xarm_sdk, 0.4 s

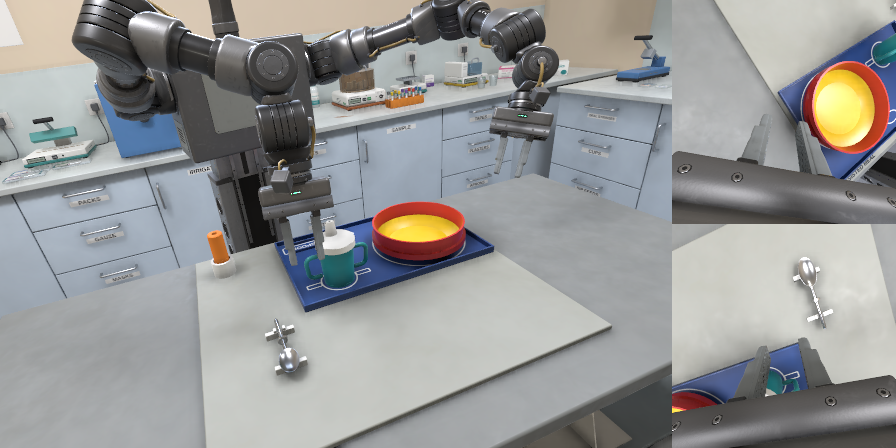R 633 -117 143, 24 -8 -97, -31 -95 0, 35. L 651 350 168, 15 -47 -87, -81 -56 16, 30. Base. Camera 1148 -320 466, -80 41 -45, 50 86 -11
right.set_servo_cartesian([632.9, -117.2, 142.6, -179.9, -14.4, -18.1])
right.set_gripper_position(268)
left.set_servo_cartesian([651.2, 350.2, 167.7, 169.8, -27.6, -50.8])
left.set_gripper_position(230)
base.move(0.0, 0.0, 0.0)

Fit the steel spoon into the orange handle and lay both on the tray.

right.set_servo_cartesian([694.2, -194.4, 86.0, -180.0, -6.2, -11.5])
right.set_gripper_position(219)
left.set_servo_cartesian([650.7, 351.3, 167.6, 169.8, -27.7, -50.8])
